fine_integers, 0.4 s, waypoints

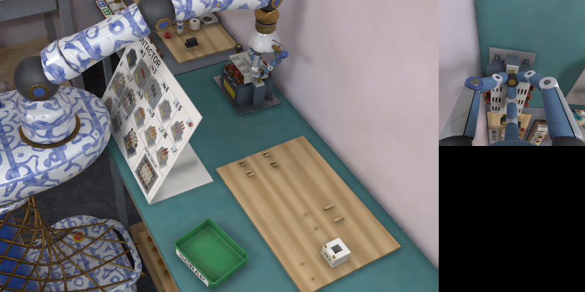R 689 -52 991, 0 -1 -100, -91 41 0, 19, tips 0 -17 146, 16 9 146, -15 8 146. Base. Camera -54 -1100 2006, 35 59 -73, 88 -47 4
68872,-5196,99102,17093,-26302,131,1900,0,-1715,14631,1580,865,14638,-1521,834,14623,0,0,0

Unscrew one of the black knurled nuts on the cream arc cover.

68792,-5133,99072,12230,-28878,120,2140,0,-1815,14631,1713,968,14656,-1672,908,14631,-1,1,-2
